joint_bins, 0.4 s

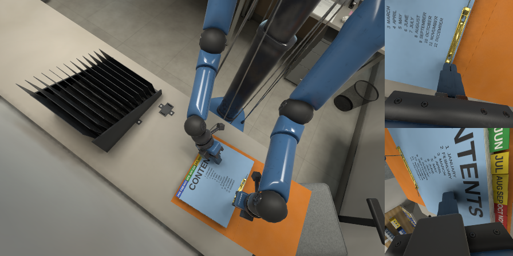R joints -34 24 56 40 -67 14, 461 197 45, -11 64 -76, 10 -75 -65, 0. L joints 17 21 78 0 -98 3, 539 358 81, 0 0 -100, -35 94 0, 1. Torso joints 797. Base. Camera 699 162 760, -34 -19 -92, -69 71 11

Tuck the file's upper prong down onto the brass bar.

128 128 129 128 128 128 0 132 138 106 128 140 181 1 128 128 128 128
